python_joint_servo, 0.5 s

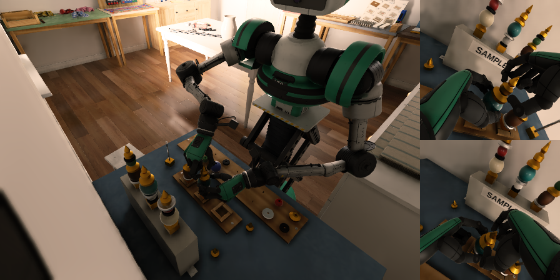R joints 65 34 -74 109 37 -68 73, 494 15 134, -1 25 -97, 99 12 2, 21, tips 16 22 107, 17 72 108, 6 43 71, -10 41 61, -21 39 56. L joints 3 25 -28 109 20 -21 80, 496 19 95, 31 -89 -33, -94 -33 1, 38, tips 15 -17 124, 24 -70 126, 6 -69 125, -9 -41 57, -21 -40 53. Torso joints 294. Base. Camera 797 381 702, -50 -56 -66, -75 66 1
right.servo_j([1.131, 0.593, -1.299, 1.905, 0.639, -1.190, 1.268])
right.gripper.move(0.021)
right.move_thumb(0.016, 0.022, 0.107)
right.move_index(0.017, 0.072, 0.108)
right.move_middle(0.006, 0.043, 0.071)
right.move_ring(-0.010, 0.041, 0.061)
right.move_little(-0.021, 0.039, 0.056)
left.servo_j([0.055, 0.433, -0.485, 1.903, 0.351, -0.371, 1.391])
left.gripper.move(0.038)
left.move_thumb(0.015, -0.017, 0.124)
left.move_index(0.024, -0.070, 0.126)
left.move_middle(0.006, -0.069, 0.125)
left.move_ring(-0.009, -0.041, 0.057)
left.move_little(-0.021, -0.040, 0.053)
torso.move(0.294)
base.move(0.000, 0.000, 0.000)

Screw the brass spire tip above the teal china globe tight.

right.servo_j([1.238, 0.574, -1.302, 1.537, 1.591, -0.967, -0.164])
right.move_index(0.016, 0.072, 0.108)
right.move_middle(0.006, 0.043, 0.074)
right.move_ring(-0.010, 0.041, 0.063)
right.move_little(-0.021, 0.038, 0.059)
left.gripper.move(0.023)
left.move_thumb(0.018, -0.048, 0.116)
left.move_index(0.022, -0.054, 0.121)
left.move_middle(0.006, -0.055, 0.120)
left.move_ring(-0.010, -0.042, 0.056)
left.move_little(-0.021, -0.041, 0.052)
